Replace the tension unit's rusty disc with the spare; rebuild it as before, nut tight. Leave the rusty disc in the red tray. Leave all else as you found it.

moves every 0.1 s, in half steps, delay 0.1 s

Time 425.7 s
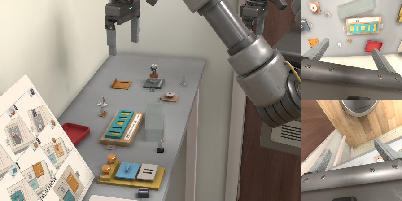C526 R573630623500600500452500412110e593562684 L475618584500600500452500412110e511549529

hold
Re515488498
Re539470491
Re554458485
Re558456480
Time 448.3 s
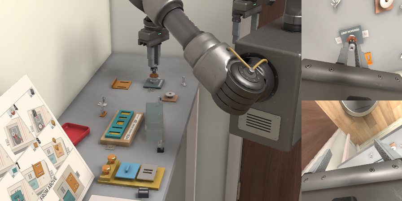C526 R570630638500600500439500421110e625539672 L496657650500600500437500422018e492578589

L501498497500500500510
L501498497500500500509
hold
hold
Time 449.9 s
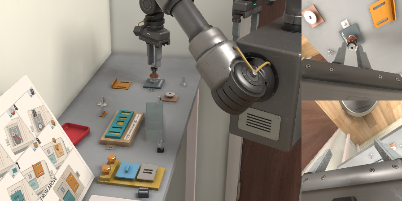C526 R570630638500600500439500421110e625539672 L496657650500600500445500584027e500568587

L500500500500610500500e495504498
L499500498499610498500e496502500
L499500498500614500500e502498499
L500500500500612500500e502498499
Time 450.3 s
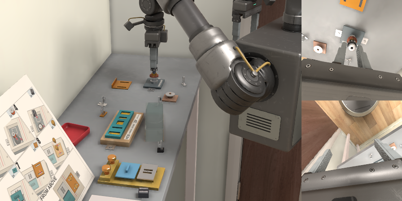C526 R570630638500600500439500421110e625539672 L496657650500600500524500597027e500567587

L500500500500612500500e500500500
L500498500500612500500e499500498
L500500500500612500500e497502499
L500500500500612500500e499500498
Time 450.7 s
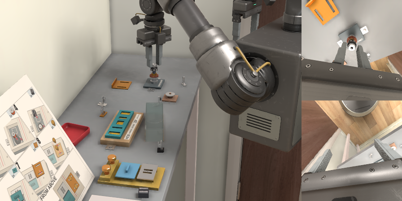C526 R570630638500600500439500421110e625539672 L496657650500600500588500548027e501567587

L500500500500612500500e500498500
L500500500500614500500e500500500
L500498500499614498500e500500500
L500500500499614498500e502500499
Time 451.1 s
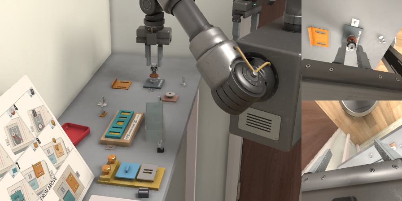C526 R570630638500600500439500421110e625539672 L496657650500600500591500459027e501567587

L500500500500612500500e502498499
L500500500500610500500e499498498
L500498500500612500500e499498498
L499500498500612500500
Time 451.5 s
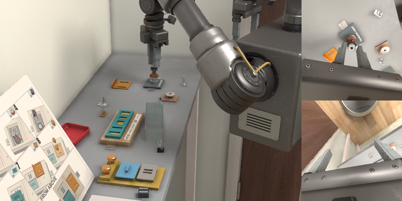C526 R570630638500600500439500421110e625539672 L496657650500600500541500409027e501567587

L500500500500614500500
L502500499500612500500
L502498499500606500500
L500500500500568500500
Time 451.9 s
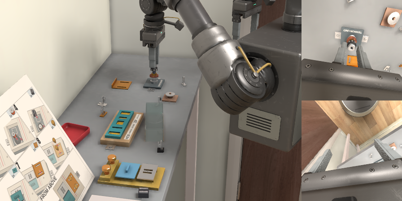C526 R570630638500600500439500421110e625539672 L496657650500600500461500408027e504564587

L498500501
hold
L500500500500500500500
hold
L500500500500500500473
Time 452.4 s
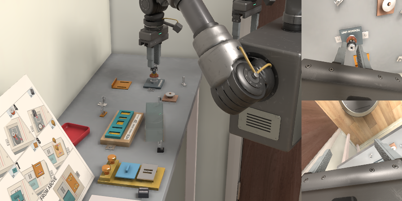C526 R570630638500600500439500421110e625539672 L496657650500600500444500417027e506563587

hold
hold
hold
L500500500500492500500
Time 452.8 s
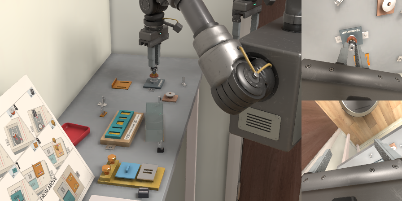C526 R570630638500600500439500421110e625539672 L496657650500600500443500418018e506563587

L500498500500454500500e482512499
L500498500500412500500
L500498500500390500500
L500498500500386500500
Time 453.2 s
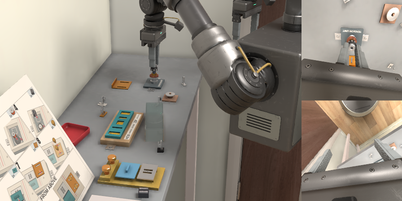C526 R570630638500600500439500421110e625539672 L496657650500600500472500404018e503565587

L500498500500388500500
L500498500500388500500
L500498500500388500500
L500498500500388500500
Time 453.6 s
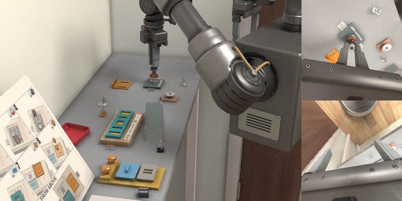C526 R570630638500600500439500421110e625539672 L496657650500600500553500415018e498569587

L500498500500388500500
L500498500500388500500
L500498500500388500500e490512502
L500498500500388500500
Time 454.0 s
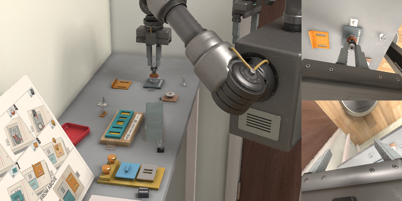C526 R570630638500600500439500421110e625539672 L496657650500600500598500481018e494575588

L500498500500388500500e500500500
L500498500500388500500e506494498
L500498500500388500500e502498499
L500498500500388500500e500500500
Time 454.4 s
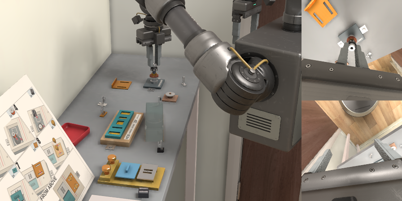C526 R570630638500600500439500421110e625539672 L496657650500600500574500567018e493576588

L500498500500388500500e503496501
L500498500500388500500e503496501
L500498500498388501500e503500501
L500498500500388500500e503500501
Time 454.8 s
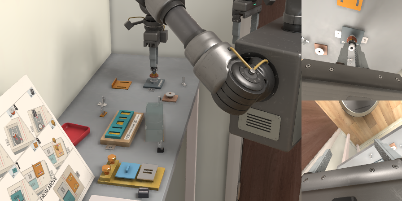C526 R570630638500600500439500421110e625539672 L496657650500600500501500600018e493575588

L500498500500388500500e503500501
L500498500498388501500e503498501
L500498500500386500500e501498502
L500498500500388500500e503498501
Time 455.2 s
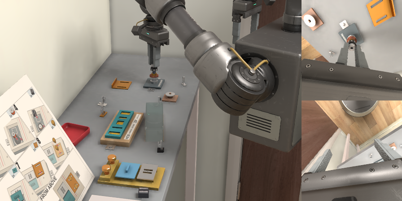C526 R570630638500600500439500421110e625539672 L496657650500600500435500576018e493575588

L500496500500388500500e503498501
L500496500500388500500e504496500
L500494500500388500500e503498501
L500492500500388500500e502498499
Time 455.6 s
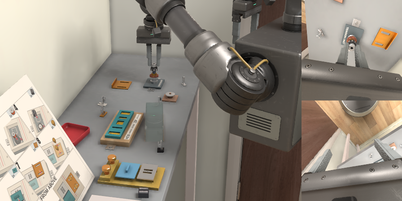C526 R570630638500600500439500421110e625539672 L496657650500600500400500503018e494575588

L500492500500388500500e496506502
L500490500500394500500e493512503
L500490500500432500500
L500490500500474500500
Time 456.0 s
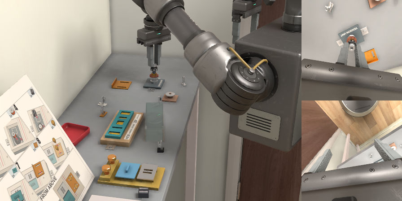C526 R570630638500600500439500421110e625539672 L496657650500600500429500430018e493577588

hold
hold
L500490500500502500510
L500490500500502500509
hold
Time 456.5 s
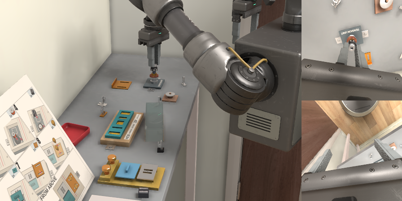C526 R570630638500600500439500421110e625539672 L496657650500600500437500422018e492578589

hold
L501500497500508500500
L500502500500546500500
L500502500500588500500
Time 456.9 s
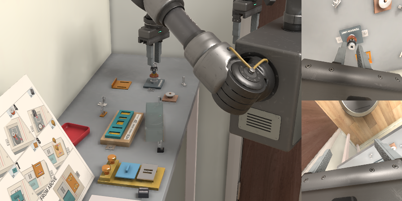C526 R570630638500600500439500421110e625539672 L496655650500600500435500424027e493577588

L502500499500608500500e515476494
L501500497500612500500
L501500497500612500500
L500500500500612500500e520476496
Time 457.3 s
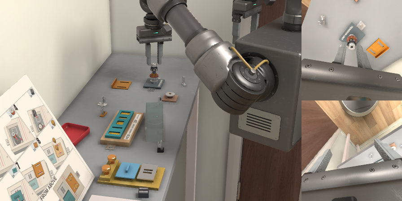C526 R570630638500600500439500421110e625539672 L496656650500600500401500485027e495573587

L498500501500612500500
L500500500500614500500
L502500499500614500500
L500500500500612500500
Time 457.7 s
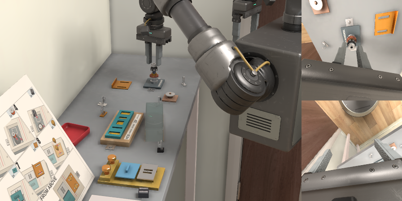C526 R570630638500600500439500421110e625539672 L496656650500600500422500563027e499568587

L500500500500610500500e506494500
L500500500500612500500e498502501
L499500498500612500500
L499500498500612500500e500500500
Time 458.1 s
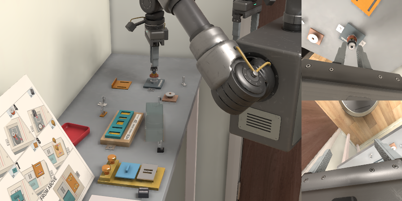C526 R570630638500600500439500421110e625539672 L496656650500600500493500600027e501567587

L500500500500614500500e496504500
L501500502500614500500e496506500
L500502500500612500500e498502501
L500502500500610500500e500500500
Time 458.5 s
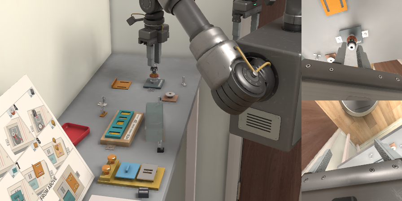C526 R570630638500600500439500421110e625539672 L496656650500600500569500572027e501567587

L499500498500612500500e502498499
L500500500500612500500e502498499
L500500500500614500500e500500500
L500500500500612500500e496502500
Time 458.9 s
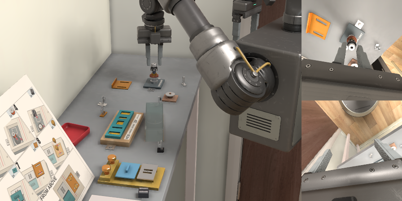C526 R570630638500600500439500421110e625539672 L496656650500600500600500499027e501567587

L499500498499614498500e497502499
L500500500499614498500e500500500
L500500500500614500500e502500499
L500500500500612500500e500500500
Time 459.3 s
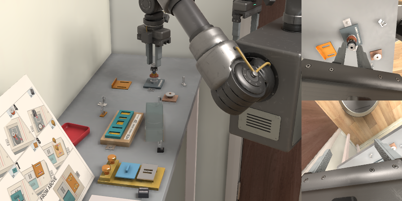C526 R570630638500600500439500421110e625539672 L496656650500600500567499425027e501567587

L500500500500612500500
L500500500500614500500
L502500499500612500500
L502500499500604500500
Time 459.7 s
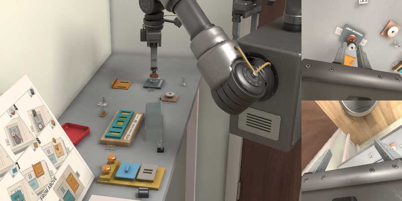C526 R570630638500600500439500421110e625539672 L496657650500600500490500400027e503565587

L500500500500566500500
hold
hold
hold
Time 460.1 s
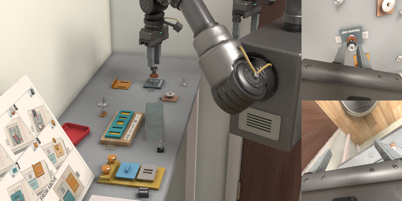C526 R570630638500600500439500421110e625539672 L496657650500600500444500417027e506563587

L500500500500500500473
hold
hold
hold
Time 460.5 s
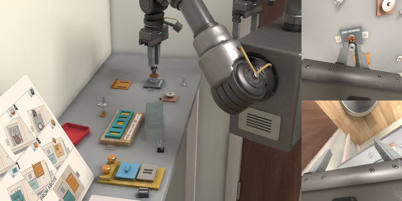C526 R570630638500600500439500421110e625539672 L496657650500600500444500417018e506563587

L500500500500492500500
L500500500500454500500
L500500500500412500500
L500500500500392500500
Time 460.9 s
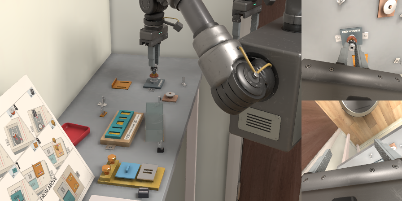C526 R570630638500600500439500421110e625539672 L496657650500600500456499410017e506563587

L500500500500388500500
L500500500500388500500
L500500500500388500500
L500500500500388500500
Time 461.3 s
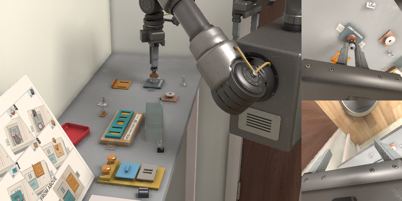C526 R570630638500600500439500421110e625539672 L496657650500600500534500406017e500567587

L500500500500388500500
L500500500500388500500
L500500500500388500500
L500500500500388500500
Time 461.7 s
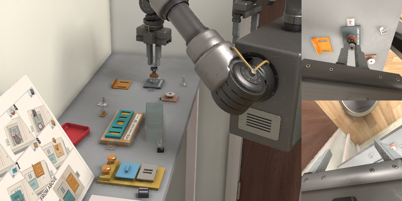C526 R570630638500600500439500421110e625539672 L496656650500600500592500461017e496572588

L500500500500388500500e494510502
L500500500500388500500e500500500
L500500500500388500500e503498501
L500500500498388501500e500502500
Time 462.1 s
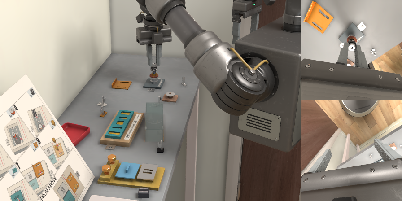C526 R570630638500600500439500421110e625539672 L496656650500600500591500541017e494575588

L500500500498388501500e503500501
L500500500500386500500e505494502
L500500500498388501500
L500500500498388501500e501502502
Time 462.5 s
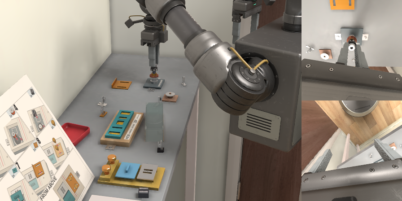C526 R570630638500600500439500421110e625539672 L496656650500600500531500595017e494575588

L500500500500388500500e502496499
L499500498500388500500e499498498
L502498499500388500500e500502500
L500498500500386500500e502498499
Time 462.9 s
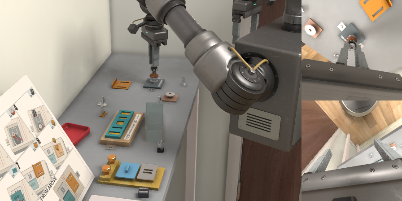C526 R570630638500600500439500421110e625539672 L496656650500600500452500588017e494575588

L500500500500388500500e504494498
L500498500500386500500
L500496500500388500500e500502500
L500496500500388500500e504494498
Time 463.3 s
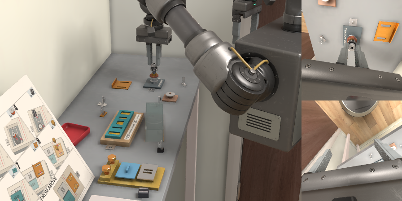C526 R570630638500600500439500421110e625539672 L496656650500600500403500523017e494575588

L501496497500388500500e502496499
L502496499500388500500
L500498500500394500500e493514503
L498498501500432500500
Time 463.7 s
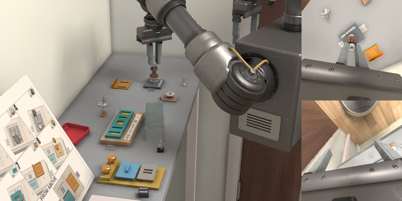C526 R570630638500600500439500421110e625539672 L497655650500600500417500445017e494576588

hold
hold
hold
L502500499500504500500
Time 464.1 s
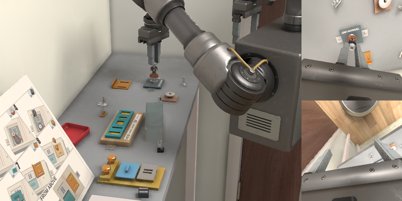C526 R570630638500600500439500421110e625539672 L496655650500600500437500422017e493577588

L500498500500510500500
L499496498500516500500
L501494497500520500500
L502492499500518500500
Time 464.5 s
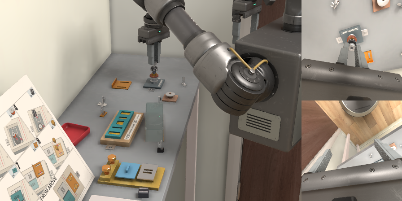C526 R570630638500600500439500421110e625539672 L496655650500600500432500427017e493576588

L500488500500514500500
L497478499500516500500
L495472493500520500500
L483482475500520500500e489476472
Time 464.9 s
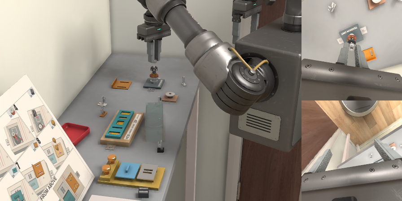C526 R570630638500600500439500421110e625539672 L496652650500600500423500436017e495574588

L468498455500518500500e464484454
L453514433499516498500e442494439
L444526422499514498500e434502430
L441530416500514500500e436504425
